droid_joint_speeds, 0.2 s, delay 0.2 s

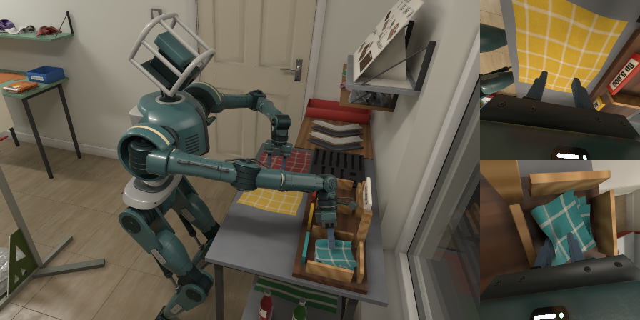R joints 83 -7 -114 32 -103 77 -138, 647 -101 810, 26 -41 -87, -1 -91 42, 28. L joints 69 58 -73 120 -95 87 -30, 388 198 874, -1 -16 -99, 100 0 -1, 48. Torso joints 345. Base. Camera 560 -959 1629, -24 82 -52, 96 29 2

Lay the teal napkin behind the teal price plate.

[0.18, 0.12, 0.08, 0.34, 0.07, 0.13, 0.18, 0.75, 0.00, 0.00, 0.00, 0.00, 0.00, 0.00, 0.00, 0.56, 0.000, 0.000, 0.000, 0.00]
